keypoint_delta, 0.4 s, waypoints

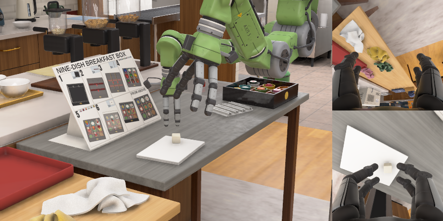R 16 548 1759, 1 100 2, -2 -1 100, 40, tips 18 -28 147, 18 28 147, -18 28 147, -18 -28 147. L 41 321 1178, -34 93 -16, 43 0 -90, 126, tips 18 74 147, 18 -74 147, -18 -74 147, -18 74 147. Base. Camera 642, 0 28 96, 100 0 0

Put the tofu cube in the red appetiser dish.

R498551503498499500497501491t500500500i500500500m500500500r500500500 L500499501 B500500500
